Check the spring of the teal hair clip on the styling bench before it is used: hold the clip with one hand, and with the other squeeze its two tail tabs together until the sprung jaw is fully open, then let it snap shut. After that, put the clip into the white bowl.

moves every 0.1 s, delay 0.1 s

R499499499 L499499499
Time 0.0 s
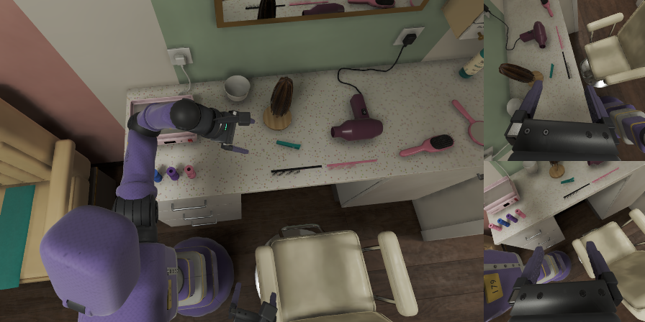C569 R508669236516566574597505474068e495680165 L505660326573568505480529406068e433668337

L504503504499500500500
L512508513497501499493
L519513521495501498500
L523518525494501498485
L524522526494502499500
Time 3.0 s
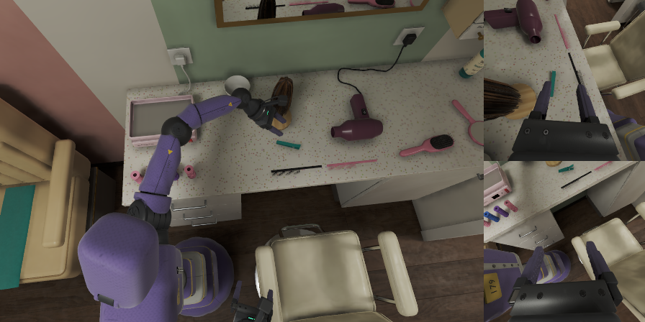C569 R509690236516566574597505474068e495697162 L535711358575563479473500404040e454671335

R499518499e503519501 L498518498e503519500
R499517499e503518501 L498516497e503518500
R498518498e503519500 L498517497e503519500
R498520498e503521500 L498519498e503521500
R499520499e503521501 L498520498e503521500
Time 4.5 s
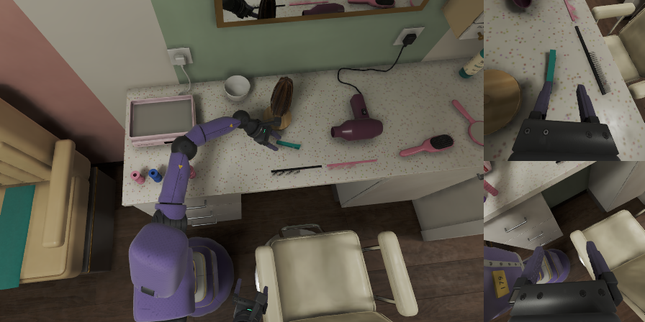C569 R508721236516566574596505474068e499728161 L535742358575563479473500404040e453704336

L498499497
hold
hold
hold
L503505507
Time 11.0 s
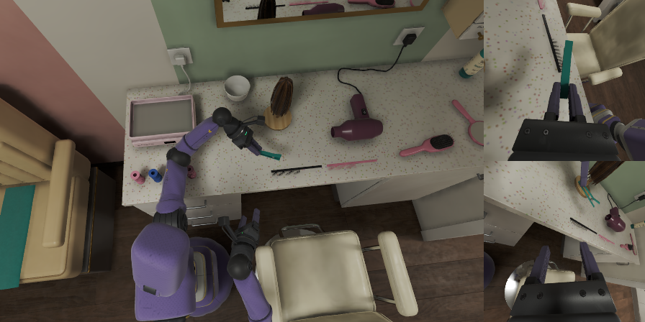C569 R507722288518552583569433528048e513725202 L516727343567564461472473408013e443727337

L503491473499513501500
L501492469498515501500
L497494461497518502500
L489499457497519503500e495468498
L485503467497514503500e494481498
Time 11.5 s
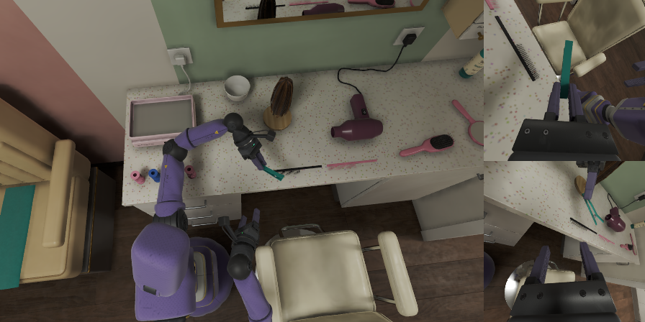C569 R507722288518552583569433528048e513725202 L518724325550565443448469420013e443713338

L484503481498507502500e492486498
L482505489498503503500e487481496
L479506493498500503500e483476493
L477507497498496503500e479475490
L476506503499491503500e477475487
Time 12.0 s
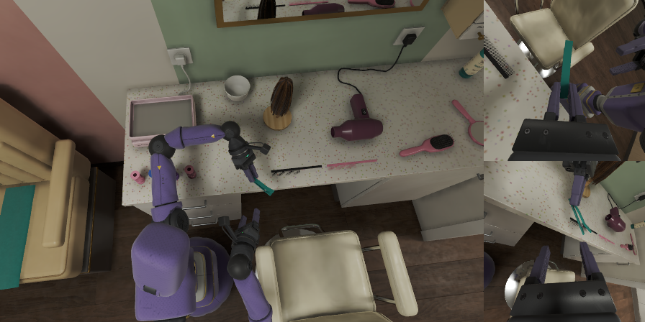C569 R507722288518553583569433528048e513725202 L510726317542564436444463426013e436701335

L474505508499486503500e475475484
L475504512498483503500e476477481
L477502514498482503500e481480481
L480501513498483502500e485484483
L484500511499486502500e489488486
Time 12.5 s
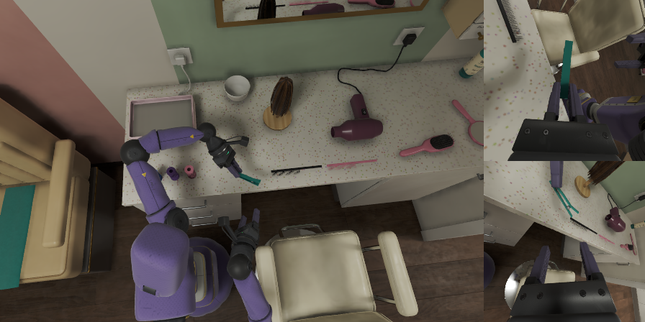C569 R507722288518552583569433528048e513725202 L497729324557564448470457415013e421688325

L488499508500490502500e494492491
L493499504500494501500e498495495
L497500501e501498499
hold
L499499499
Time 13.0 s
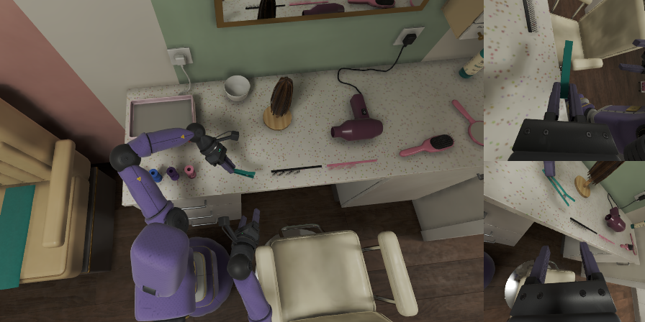C569 R507722288518552583569433528048e513725202 L493729327562565456483456412013e417683319

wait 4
L498498498
hold
hold
hold
R499501508500497496500
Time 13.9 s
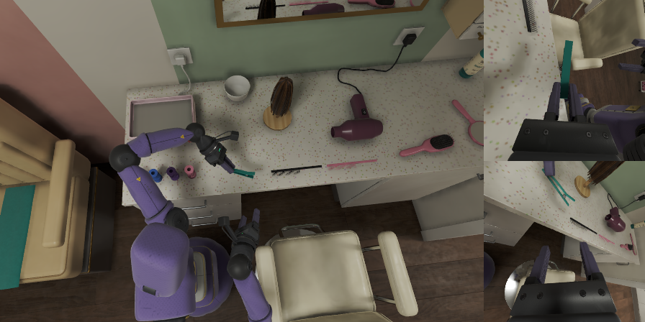C569 R507722288518552583569433528048e513725202 L492729327562565455482456412013e416683319

R499502519500494491500
R500503526500493488500
R500503529500492486497
R500503530501491484500 L499499498
R499503529501491484500
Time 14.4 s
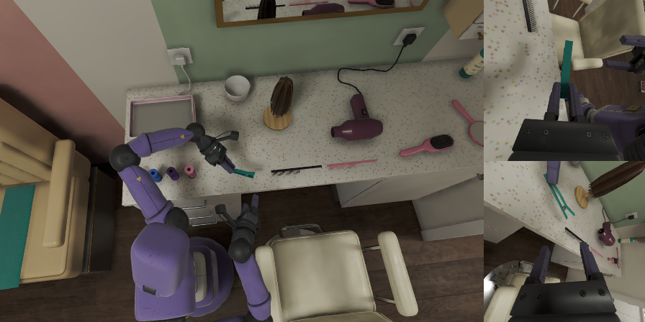C569 R508723301517549585551421535045e512724210 L492729327562565456482456412013e416683319

R499503527500492484500
R500503525500492485497
R501504519501494488500
R501504513501496492500
R500501506501498495500
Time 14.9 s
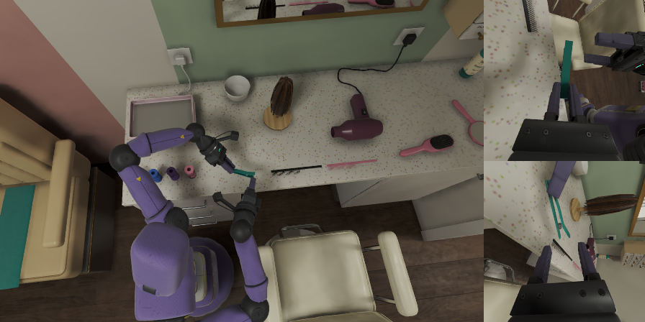C569 R509726315517545588524412540042e509722220 L492729327562565456482456412013e416683319

hold
R498499499500500500500
hold
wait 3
R498499498
R498499497
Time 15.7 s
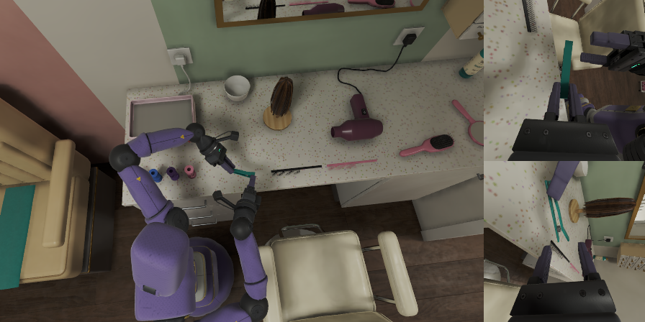C569 R509726316518544588521411540042e508722221 L492729327562565455482456412013e416683319

hold
hold
hold
R501504508
R504509518500500500494
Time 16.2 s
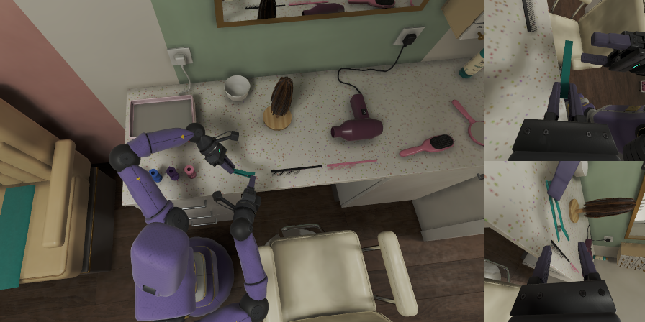C569 R509726316518544588521411540042e508722221 L492729327562565456482456412013e416683319

R504510521
R503509518
R501505510
hold
hold
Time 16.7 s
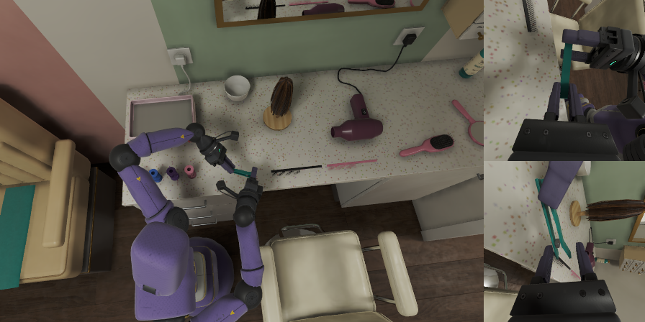C569 R511731326517544588521411540036e504723229 L492729327562565455482456412013e416683319

R500499498500500499491
hold
hold
R498499499500500500492
hold
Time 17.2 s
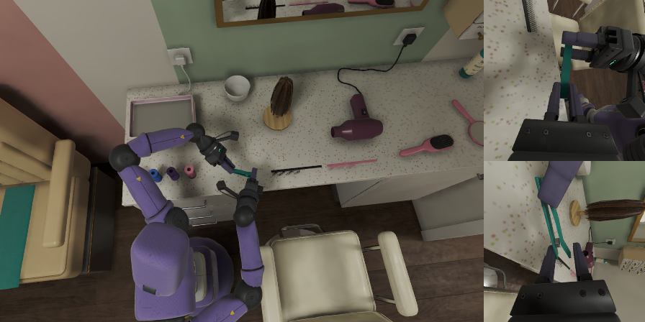C569 R511731326518544588520411541021e504723229 L492729327562565455482456412013e416683319

R498500498501500500490
R498501498501500500490
R498501498500500500495
R498502497
hold
